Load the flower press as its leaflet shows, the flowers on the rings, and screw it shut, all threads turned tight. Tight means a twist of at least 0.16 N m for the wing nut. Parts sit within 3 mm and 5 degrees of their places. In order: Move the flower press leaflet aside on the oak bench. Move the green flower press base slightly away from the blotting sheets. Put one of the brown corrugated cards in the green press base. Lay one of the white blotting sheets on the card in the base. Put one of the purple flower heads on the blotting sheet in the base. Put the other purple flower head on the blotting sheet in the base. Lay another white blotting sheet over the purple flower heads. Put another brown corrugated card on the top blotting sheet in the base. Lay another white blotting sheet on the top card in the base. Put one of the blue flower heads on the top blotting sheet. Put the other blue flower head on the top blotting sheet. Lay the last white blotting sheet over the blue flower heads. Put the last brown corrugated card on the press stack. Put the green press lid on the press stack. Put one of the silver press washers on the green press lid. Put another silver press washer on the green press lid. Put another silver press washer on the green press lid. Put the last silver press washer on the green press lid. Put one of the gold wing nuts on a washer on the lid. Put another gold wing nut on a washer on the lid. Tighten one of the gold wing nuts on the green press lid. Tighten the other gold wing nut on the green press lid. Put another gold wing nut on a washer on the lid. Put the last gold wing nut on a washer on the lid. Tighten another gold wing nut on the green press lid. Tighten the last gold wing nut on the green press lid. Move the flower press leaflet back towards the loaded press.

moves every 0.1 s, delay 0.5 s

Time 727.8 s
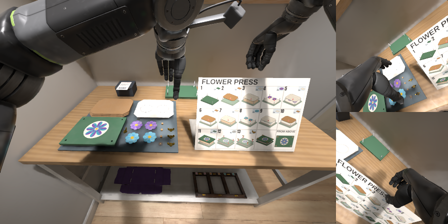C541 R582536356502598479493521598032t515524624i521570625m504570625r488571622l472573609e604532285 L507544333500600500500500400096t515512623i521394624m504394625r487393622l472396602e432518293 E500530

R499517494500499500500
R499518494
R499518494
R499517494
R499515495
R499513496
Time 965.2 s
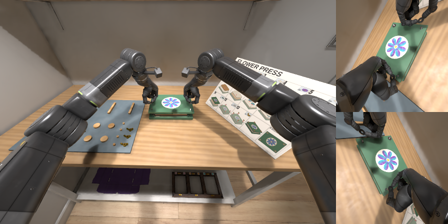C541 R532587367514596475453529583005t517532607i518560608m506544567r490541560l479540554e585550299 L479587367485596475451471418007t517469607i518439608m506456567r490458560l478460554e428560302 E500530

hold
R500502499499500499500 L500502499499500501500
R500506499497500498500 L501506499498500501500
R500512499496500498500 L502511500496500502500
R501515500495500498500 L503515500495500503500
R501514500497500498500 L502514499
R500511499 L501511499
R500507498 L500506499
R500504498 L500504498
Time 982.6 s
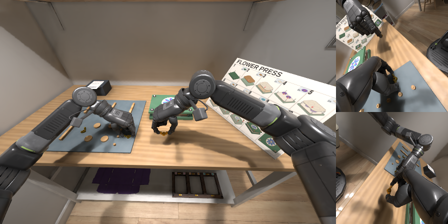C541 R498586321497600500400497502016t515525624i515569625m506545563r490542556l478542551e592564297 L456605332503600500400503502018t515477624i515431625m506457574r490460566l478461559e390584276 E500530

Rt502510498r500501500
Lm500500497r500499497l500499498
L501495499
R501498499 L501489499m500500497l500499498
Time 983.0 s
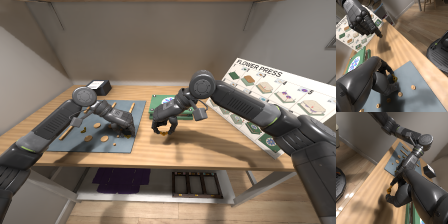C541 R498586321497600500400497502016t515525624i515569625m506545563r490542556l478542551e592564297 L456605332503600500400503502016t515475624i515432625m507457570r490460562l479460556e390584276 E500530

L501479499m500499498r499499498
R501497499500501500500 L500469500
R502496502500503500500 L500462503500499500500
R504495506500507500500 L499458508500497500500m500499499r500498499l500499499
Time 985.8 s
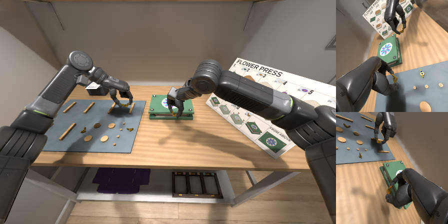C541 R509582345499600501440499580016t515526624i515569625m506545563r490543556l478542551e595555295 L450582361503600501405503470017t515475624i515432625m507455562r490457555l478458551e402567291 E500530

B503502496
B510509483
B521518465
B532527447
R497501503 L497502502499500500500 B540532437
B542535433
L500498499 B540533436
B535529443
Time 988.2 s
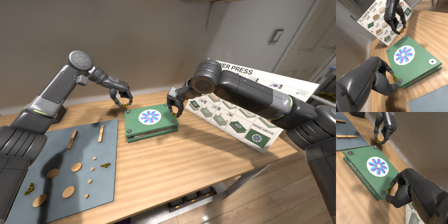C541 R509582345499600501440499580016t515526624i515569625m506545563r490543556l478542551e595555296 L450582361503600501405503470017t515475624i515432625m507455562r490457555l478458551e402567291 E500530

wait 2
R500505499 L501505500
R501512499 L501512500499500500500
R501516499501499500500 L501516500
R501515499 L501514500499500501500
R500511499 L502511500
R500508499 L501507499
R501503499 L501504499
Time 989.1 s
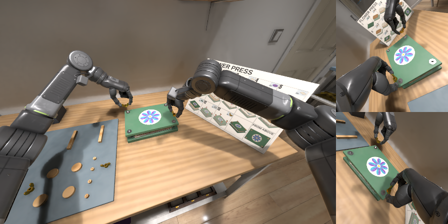C541 R509583345499600501440498580016t515526624i515569625m506545563r490543556l478542551e595555296 L450583361503600501405503470017t515475624i515432625m507455562r490457555l478458551e402567291 E500530

R501500499500501500500 L500500499500501500500
R501499499500508500500 L501499499500507500500
R501499499500515500500 L501498499500515500500
R500499499500520500500 L501498499500520500500
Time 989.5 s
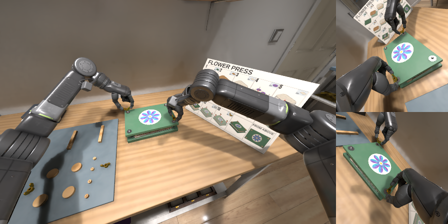C541 R509589345499600502440498580016t515526624i515569625m506545563r490543556l478542551e596559295 L450589362502600499405502470017t515475624i515432625m507455562r490457555l478458551e403570290 E500530

R500499499500520500500 L501498499500520500500
R501499499500519500500 L501499499500519500500t499489498i502512497
R501499499500516500500t501507499i501492499e491494504 L501499498500516500500t499492498i502509498
R501499499500510500500t500502500i500497500 L501499498500510500500t500497500i501503500
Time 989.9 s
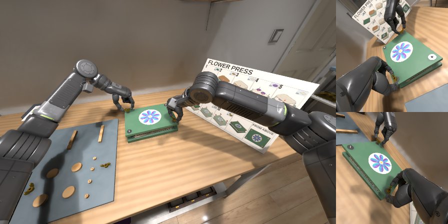C541 R509590345499600502442498582016t515526624i515569625m506545563r490543556l478542551e596559295 L450590362502600499404502473017t515475624i515432625m507455562r490457555l478458551e403570291 E500530

Rt500499500i500501500 Lt501500500i500499500
Rt500499500 Lt500501500i499499500
Rt500498500i500502500 Lt500501500i500498500
Ri500501500 Lt500502500i500498500
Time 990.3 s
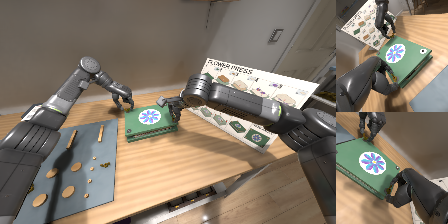C541 R509590345499600502466498594016t514526624i516569625m506545563r490543556l478542551e592558297 L450590362502600498400502499017t515475624i515432625m507455562r490457555l478458551e410567295 E500530

L500498499t500502500i500498500
hold
Li500499500m500501504r500501502l500501501
Lm500501506r500502506l501503503
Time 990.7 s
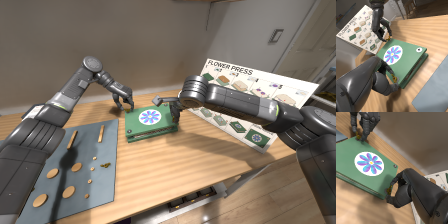C541 R509590345499600502474498597019t514524624i516571625m506545563r490543556l478542551e591557297 L450590362502600498400503507020t515477624i514430625m507455562r490457555l478458551e412566296 E500530

Lm500500506r500501504l501502506
Rt501499500m500499504r500498502l500499501 Li500499500m500500506r500503504l500501504
Rt501498500i500501500m500499506r500499504l501498505 Lm500500505r500502504l500500502
Rm500500507r500497505l500498504 Lm500500502l500500502
Rm500500506r500499506l501499505 Lm500500502
Rm500500505l500499504 Lr500500502l500500502
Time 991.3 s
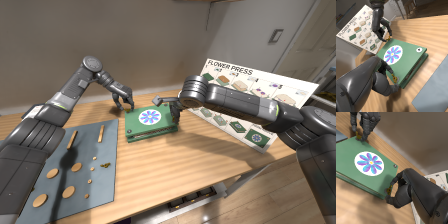C541 R509590345499600502474498597021t514523624i516572625m506545563r490543556l478542551e591557297 L450590362502600498400502507023t515479624i515428625m507456566r490458558l478459552e412566296 E500530

Rr500501503l501499504
Ri499500500m500500502r500500502l500500502 Lm499500501r500499501
R500499498r500500502 Lr500499501l501500501
Lm500500501
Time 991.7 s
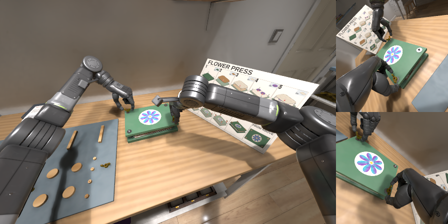C541 R509590345499600502474498597022t515521624i516573625m506544569r490541560l478540554e591557297 L450590362502600498400502507023t515479624i515426625m507456572r490461563l478460557e412566296 E500530

hold
R500499499
hold
hold
R500499499500499500500t500502500i500497500 L502491498500499501500i500501500
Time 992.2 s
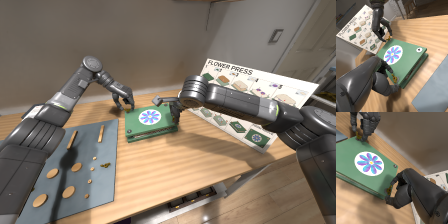C541 R509590345499600502474498597022t515521624i515573625m506543574r490540566l478539559e591557297 L450590362502600498400502507023t515479624i515426625m506456574r490460566l479460559e412566296 E500530

R499499498500497500500t501507500i501492499m500500499r500500498l501500499 L503484498500497501500
R498499498500496500500t500502500i500497499m500500501r500499500l501500500 L507484495501492500500
R498499497501495500500t500498500i500502500m500500501 L511493492501485500500
R497499497501495500500t500496500r500500501l500500501 L513499490500481500500t500499500
R497499497501495500500 L514499490500480500500e482511488
R498499497500495500500 L514499491500480500500i500501500
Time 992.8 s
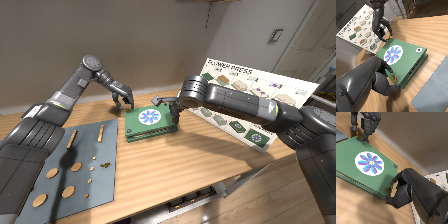C541 R508591345499600502473498596020t515522624i515572625m506543574r490540566l478539559e591557297 L450588361502600498400502506023t515479624i515427625m506456574r490460566l479460559e412565296 E500530

R499499497500495500500 L515500490501480500500
R499500498500495500500 L515501490501480499500
R499500498500495500500 L515501490501480499500
R500499497500495500500 L514500491500480500500
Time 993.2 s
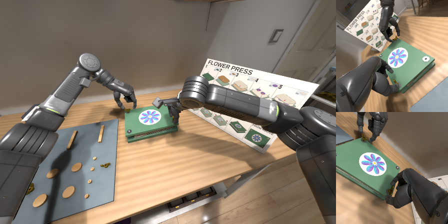C541 R507591344499600503467497594021t515522624i515573625m506543574r490540566l479539559e591557297 L454586359502600499401501486022t515479624i515427625m506456574r490460566l479460559e408568294 E500530

R502499495500495500500 L515500490500480500500
R504499494500495500500 L515500490500480500500
R505499493500495500500 L515501490501480500500
R504498493500495501500 L514506492501482500500
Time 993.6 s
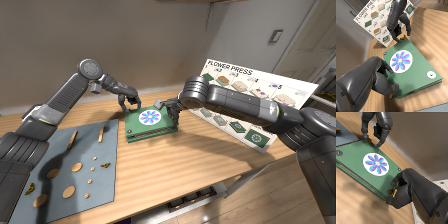C541 R506591344499600503460497592022t515521624i515573625m506543574r490540566l479539560e592558297 L460587356502600500408502460022t515478624i515427625m506456574r490460566l479460559e401572289 E500530

R504499494500496501500 L511513493500485500500
L507518495500490500500
L503518497
L500512499
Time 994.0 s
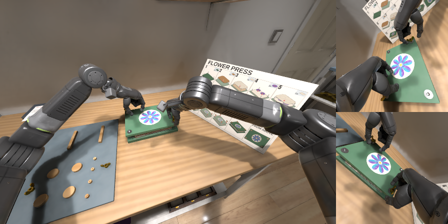C541 R507591342499600502454498589022t515521624i515573625m506543574r490540566l479539560e593558297 L465587353502600501422502437022t515478624i515428625m506456574r490460566l479460559e398573287 E500530

L499506499
Lt500501500
hold
hold
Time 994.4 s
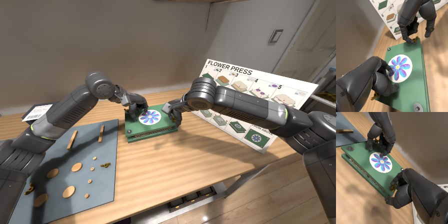C541 R508591341498600502450497587022t515521624i515573625m506543574r490540566l479539560e596559295 L469593351501600502435502424022t515478624i515428625m506456574r490460566l479460559e398576286 E500530

Lt500502501
hold
hold
L500506499
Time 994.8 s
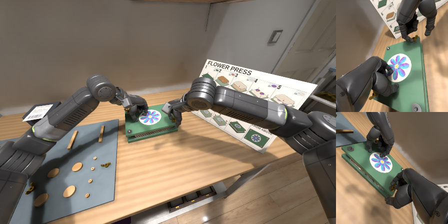C541 R508591341498600502450497587022t515521624i515573625m506543574r490540566l479539560e596559296 L469594351501600502435502424021t515478624i515428625m506456574r490460566l479460559e398577286 E500530

hold
hold
Lt500502501
hold
hold
hold
hold
Lt500503500
hold
hold
Lt501503501
hold
Lt501502501
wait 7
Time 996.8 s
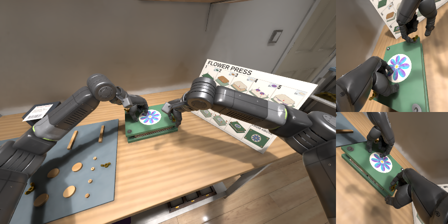C541 R508591341498600502450497587022t515521624i515573625m506543574r490540566l479539560e596559296 L469593351501600502435502424022t515479624i515428625m506456574r490460566l479460559e398577286 E500530

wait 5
Lt500503500
hold
hold
hold
Lt500502501
hold
hold
hold
hold
R503499505500497500500
R507499511500494500500
R513499511500492500500
R517500506501492500500
R519500499501493500500i499500500
R518500494500493500500
R513500488500493500500 Lt499502501
R507500485500492500500i500495500
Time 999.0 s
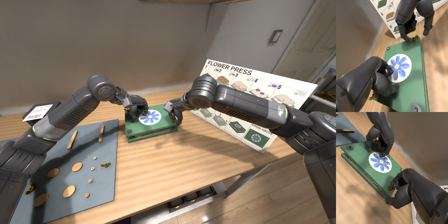C541 R509591343498600502447497585022t515521624i515573625m506543574r490540566l479539560e596559295 L469593351501600502435502424022t515479624i515428625m506456574r490460566l479460559e398577286 E500530

R500500484500492500500
R494499485499492500500t500501500i501493499
R488499489499492500500i501493499
R484499494500492500500i501495499
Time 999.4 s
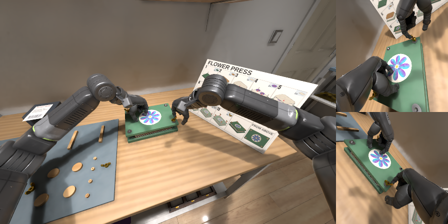C541 R515591344498600503439497579024t515521624i515576626m506543574r490540566l479539560e602561292 L469593351501600502435502424022t515479624i515428625m506456574r490460566l479460559e398577286 E500530

R483500501500492500500
R485500508500492500500e487498509
R490500514500492500500i500503501 Le497500498
R495500517500493500500i500505501 Lt501501500
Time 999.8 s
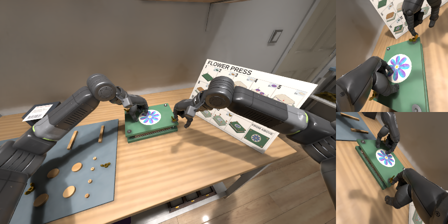C541 R516591338498600503431497572023t515521624i514574626m506543574r490540566l479539560e605562290 L469593351501600502435502424023t515479625i515428625m506456574r490460566l479460559e398577286 E500530

R502500517500493500500i500507501
R508500516500493500500i499508501
R514499513500492500500i499507501
R518499509500493500500i498505501
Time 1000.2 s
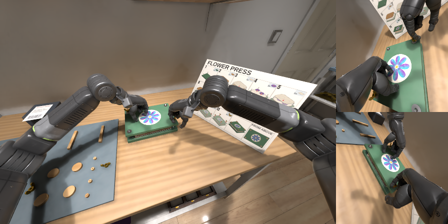C541 R511591338497600502423497564018t515521624i516566624m506543574r490540566l479539560e601562293 L469593351501600502435502424022t514479625i515428625m506456574r490460566l479460559e398577286 E500530

R519500501500493500500i498502500
R518500495500493499500i499499500
R513499489500493499500i499496500
R508499486500493500500i500494499 Lt499502500
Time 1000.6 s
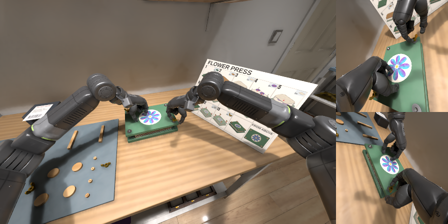C541 R511591344497600501417497556020t515522624i516570625m506543574r490540566l479539560e599562294 L469593351501600502435502424022t515478624i515428625m506456574r490460566l479460559e398576286 E500530

R501500484500492500500i501492499
R495500485500492500500i502491499
R488499488500492500500i502492499
R484500492499492500500
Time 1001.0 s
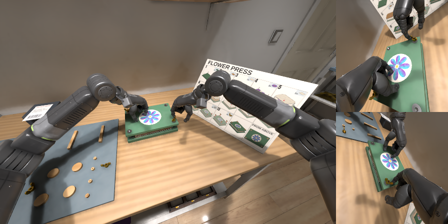C541 R517591346497600501412497547024t515522624i514579626m506543574r490540566l479539560e602563292 L469593351501600502435502424022t516479624i515428625m506456574r490460566l479460559e397576286 E500530

R482500500499492500500i501498500
R483500507500492500500i500502501 Lt500501501
R488500513500492500500i500504501
R493500516500492500500i499506501
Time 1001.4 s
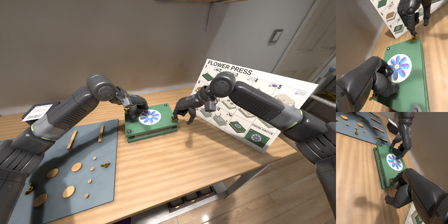C541 R518591341497600502408497538022t515522624i514574625m506543574r490540566l479539560e604564290 L469593351501600502435502424023t515479624i515428625m506456574r490460566l479460559e397576286 E500530

R500500518500492500500i499507501
R506500518501493500500i499507501 Lt500501501
R512499515501493500500i498506501
R516499509500493500500i498503500 Lt500502500
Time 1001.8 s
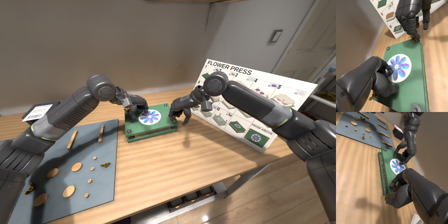C541 R512591341497600501404497528018t515522624i516565624m506543574r490540566l479539560e599565294 L469593351501600502435502424022t515479624i515428625m506456574r490460566l479460559e397576286 E500530

R517499502500493500500i499500500e505497498
R517500496500493499500i500497500
R513499491500493499500i500494500
R509500487500492500500i501492499 Lt500502501
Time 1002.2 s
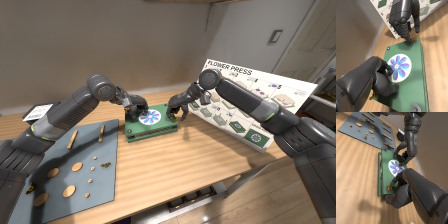C541 R511591346497600500402497518020t515522624i516571625m506543574r490540566l479539560e593565297 L469593351501600502435502424021t515478624i515428625m506456574r490460566l479460559e397576286 E500530

R502500484500492500500i501491499
R495500483500492500500i502491499
R488499487499492499500i502494500
R484500492499492499500
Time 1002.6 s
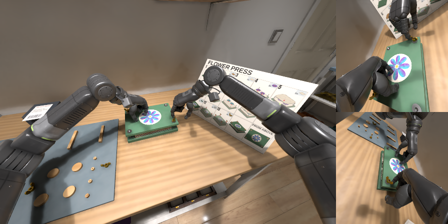C541 R517591348497600500400497507025t515522624i514579626m506543574r490540566l479539560e594564296 L469593351501600502435502424022t515478624i515428625m506456574r490460566l479460559e397576286 E500530

R482500499500492500500
R483500505500492500500i500504501
R486500511500492500500i499506501
R490500516500492500500i499508501
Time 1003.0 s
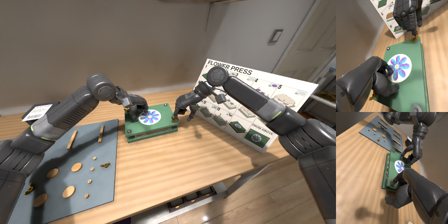C541 R519591344497600501400497498020t515522624i514571625m506543574r490540566l479539560e596565295 L469593351501600502435502424022t515479624i515428625m506456574r490460566l479460559e397576286 E500530

R497500518500492500500i498509501
R503500518500493500500i498507500
R510500515500493500500i498503500
R514499510501493500500
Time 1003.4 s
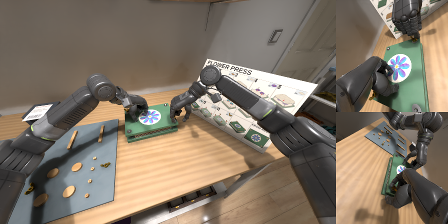C541 R513591343497600500401497487017t515522624i516565625m506543574r490540566l479539560e590565298 L469593351501600502435502424022t515479625i515428625m506456574r490460566l479460559e397576286 E500530

R516499503501493499500i499497500
R516499497501493499500i500495499 Lt500503500
R513499491500493500500i501493499
R509500487500493500500i502492499
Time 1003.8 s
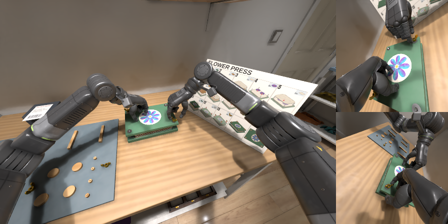C541 R511592349497600499403496476023t515522624i515576626m506543574r490540566l479539560e581564301 L469593351501600502435502424022t515478625i515428625m506456574r490460566l479460559e398576286 E500530

R502500483499495500500i502492499
R496500482i502493499e508501498 Lt499502501
R489500485i501497500
R485500490i500501501
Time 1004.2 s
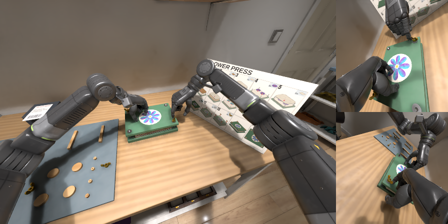C541 R517592351497600499406497466024t515522624i513579626m506543574r490540566l479539560e581563301 L469593351501600502435502424022t516478624i515428625m506456574r490460566l479460559e398576286 E500530

R483500497i500504501
R483500503i500506501
R487500509i499507501
R493500512i499508501
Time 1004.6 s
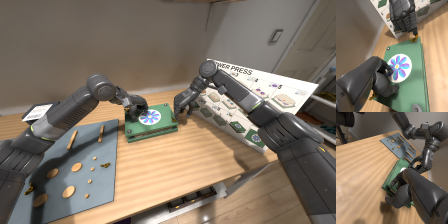C541 R518591346497600499408497461019t515522624i515568624m506543574r490540566l479539560e584564300 L469593351501600502435502424023t515479624i515428625m506456574r490460566l479460559e397576286 E500530

R497499510501500500500i498507501
Ri498505501
hold
hold
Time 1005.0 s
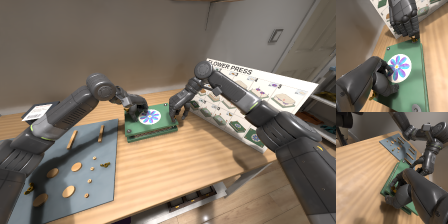C541 R513591344497600498408497460018t515522624i516566624m506543574r490540566l479539560e581564301 L469593351501600502435502424022t515479624i515428625m506456574r490460566l479460559e397576286 E500530

Ri499498500 Lt500502500
Ri499497500
Ri500496499
Ri500496499
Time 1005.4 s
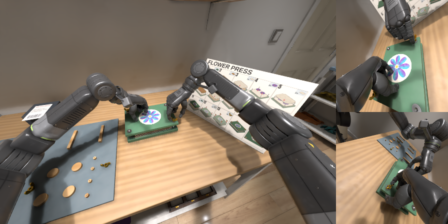C541 R511591348497600499408497460023t515522624i515575626m506543574r490540566l479539560e577562302 L469593351501600502435502424022t515479624i515428625m506456574r490460566l479460559e397576286 E500530

R501500500i500496499
Ri500496499 Lt500502501
Ri500495499
hold
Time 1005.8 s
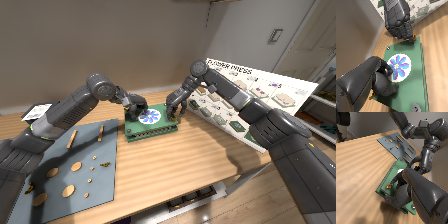C541 R511591348497600499408497460023t515522624i514576626m506543574r490540566l479539560e577562302 L469593351501600502435502424022t515479624i515428625m506456574r490460566l479460559e397576286 E500530

Ri500495500
Ri500495500
Ri500494500
hold
